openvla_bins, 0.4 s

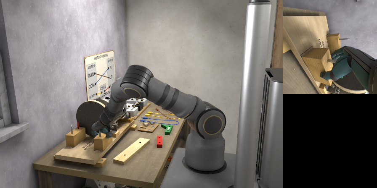R -186 200 1273, 19 66 73, -95 -6 30, 40, tips 12 13 105, 17 65 105, 4 66 105. Base. Camera 612, -2 -97 -26

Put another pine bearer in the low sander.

128 128 128 128 128 128 140 128 107 132 128 142 130 128 137 130 128 128 128
